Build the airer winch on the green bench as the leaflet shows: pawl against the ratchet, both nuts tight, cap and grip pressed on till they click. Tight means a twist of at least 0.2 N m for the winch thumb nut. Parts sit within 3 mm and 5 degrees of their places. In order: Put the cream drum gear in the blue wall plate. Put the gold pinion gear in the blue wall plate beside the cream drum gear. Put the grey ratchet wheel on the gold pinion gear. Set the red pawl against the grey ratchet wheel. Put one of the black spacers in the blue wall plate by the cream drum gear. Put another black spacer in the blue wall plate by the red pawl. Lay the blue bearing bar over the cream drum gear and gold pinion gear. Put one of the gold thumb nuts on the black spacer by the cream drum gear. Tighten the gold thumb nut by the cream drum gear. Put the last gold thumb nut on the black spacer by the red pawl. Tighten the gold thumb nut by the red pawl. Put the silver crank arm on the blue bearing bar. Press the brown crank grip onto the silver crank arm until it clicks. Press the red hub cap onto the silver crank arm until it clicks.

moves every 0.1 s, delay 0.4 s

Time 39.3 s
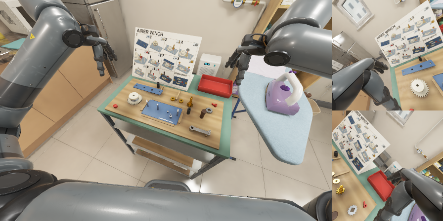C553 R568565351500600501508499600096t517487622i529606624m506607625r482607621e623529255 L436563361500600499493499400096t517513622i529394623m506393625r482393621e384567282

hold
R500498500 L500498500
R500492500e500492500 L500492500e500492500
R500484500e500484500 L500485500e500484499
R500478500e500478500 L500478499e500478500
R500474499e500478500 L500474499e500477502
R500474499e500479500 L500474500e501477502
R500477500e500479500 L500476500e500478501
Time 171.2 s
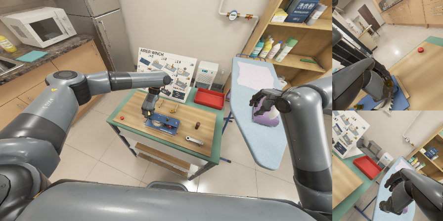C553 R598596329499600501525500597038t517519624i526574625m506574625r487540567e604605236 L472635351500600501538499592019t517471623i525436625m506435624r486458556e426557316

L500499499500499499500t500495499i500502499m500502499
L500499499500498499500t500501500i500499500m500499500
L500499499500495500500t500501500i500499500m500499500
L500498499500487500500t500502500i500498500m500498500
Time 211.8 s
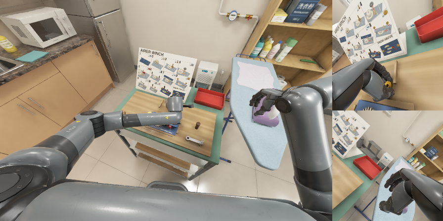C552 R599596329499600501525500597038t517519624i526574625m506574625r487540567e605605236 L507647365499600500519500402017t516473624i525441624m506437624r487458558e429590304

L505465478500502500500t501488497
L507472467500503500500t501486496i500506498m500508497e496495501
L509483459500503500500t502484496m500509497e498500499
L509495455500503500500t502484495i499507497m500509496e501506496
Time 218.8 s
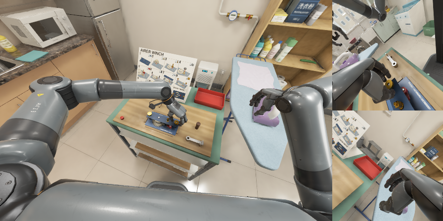C553 R599595329499600501525500597038t517519624i526574625m506574625r487540567e605605236 L512633336498600499406499535030t517476624i526429625m506430625r487460563e417559312

L501500499501457500500
L501500499501452500500
L502499500501448499500
L502500501501445500500
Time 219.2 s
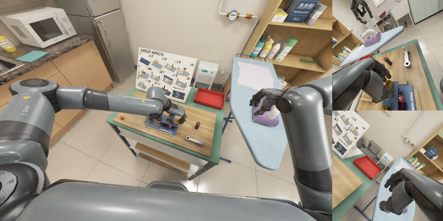C552 R598595329499600501525500597038t517519624i526574625m506574625r487540567e605605236 L512633336499600498403498476029t517476624i526431624m506430625r487460566e407558308

L501501502501444501500e536537501
L501503502501444501500
L500504501501444501500e550531500
L500503500501452501500e546525498
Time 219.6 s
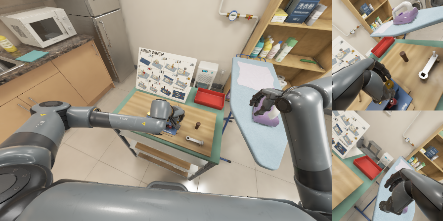C552 R599595329499600501525500597038t517519624i526574625m506574625r487540567e605605236 L512633335500600498443498418029t517476624i526431624m506430625r487460566e407576303

L500501500501474501500
hold
L499499500500499501500
hold
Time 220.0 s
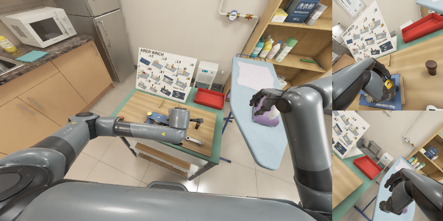C553 R599596329500600501525500597038t517519624i526574625m506574625r487540567e605605236 L512635336501600499521499402029t517476624i526431624m506430625r487460566e424591302

hold
L501500501500500501500t500495500i500503500m500505500
L501500502500501502500i500504500
L500500502500502502500t500495500i500504500m500505500
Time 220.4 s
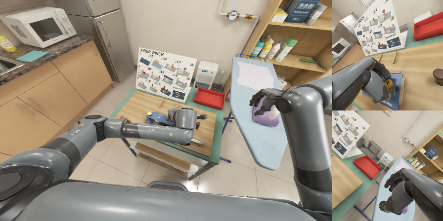C552 R599595329500600501525500597038t517519624i526574625m506574625r487540567e605605236 L512635336500600499535499406029t517476624i526431624m506430625r487460566e431594302

L499500501500502501500t500501500i500504500m500505500
L499501500500503500500i500504501
L500501500500504500500t501494499i500501500m500501499
L500500500500511500500t501487497i500502499m500503498r500500498
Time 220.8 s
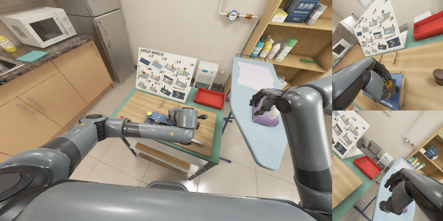C552 R598595329499600501525500597038t517519624i526574625m506574625r487540567e605605236 L512635336498600499534500406023t517474624i525434624m506434625r487460566e432594302

L500500499499520500500t501481495i500504497m500505497r500500497
L500500500499535499500i500505498m500506497e467480503
L500500500499548499500i500506498m500507497r500500497
L499499500499555499500r500500497
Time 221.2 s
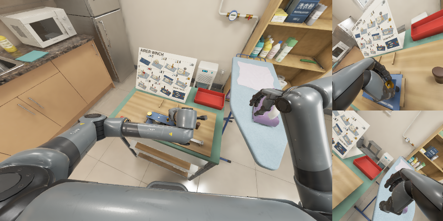C553 R599595329499600501525500597038t517519624i526574625m506574625r487540567e605605236 L512635336498600499528500404021t517474624i525436625m506436625r487460566e431593303

L499499500499556499500e462464499
L499500500499556499500r500500497
L499500499499555499500
L499500500499549499500
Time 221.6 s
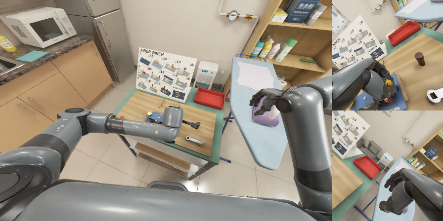C552 R599595329499600501525499597038t517519624i526574625m506574625r487540567e605605236 L512635336497600499472498404018t517471623i525436624m506436624r487460563e418586304

L499500500499541499500r500499498
L498500501499539499500
L498501502499537500500
L499501502499536500500i499507498r500499499e519499510
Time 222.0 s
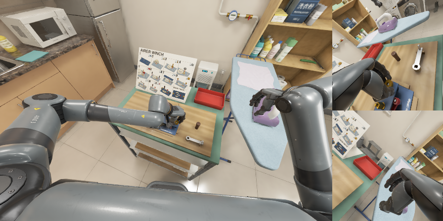C552 R599595329499600501525500597038t517519624i526574625m506574625r487540567e605605236 L512635336497600500411497455018t517471623i525436624m506436624r487460559e407569305

L499500501499539500500e520519507
L499500501498546500500
L499500501498552501500
L500500501498556501500
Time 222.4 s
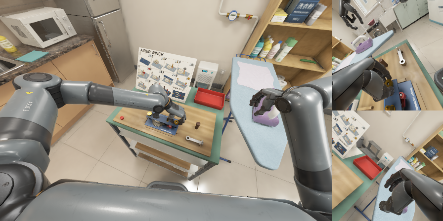C552 R598595329499600501525499597038t517519624i526574625m506574625r487540567e605605236 L512635336498600500401498510018t517470623i525435624m506436624r487459558e411555311

L500500500498552500500
L499500500499531500500
hold
Lt500487496m500509497r500499499
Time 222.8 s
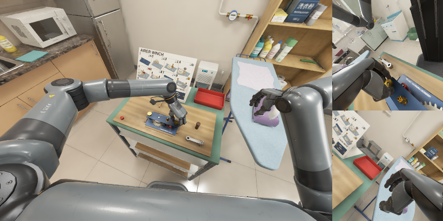C553 R599595329500600501525500597038t517519624i526574625m506574625r487540567e605605236 L512635336498600500431499572018t517470623i525435624m506435624r487458557e423563314

hold
Lt500490498i500505499m500506499
L500500499500500500500t500497500i500501500m500502500r500501501
L499500498500500499500t501500500i500499500m500499500
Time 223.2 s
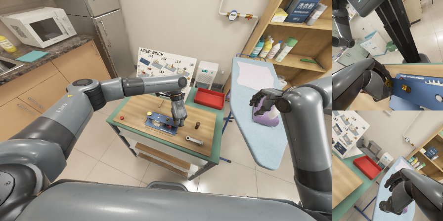C553 R598596329499600501525500597038t517519624i526574625m506574625r487540567e604605236 L512634336499600499462500593018t517470623i525435624m506436624r487458557e435565317

L499500498500498499500t500501500i500498500
L500500498500494500500t500501500i500497500m500498500
L500499499500486500500t500501499i500497500m500497499e488496499
L500497500500476500500t501501499i500499500m500497500
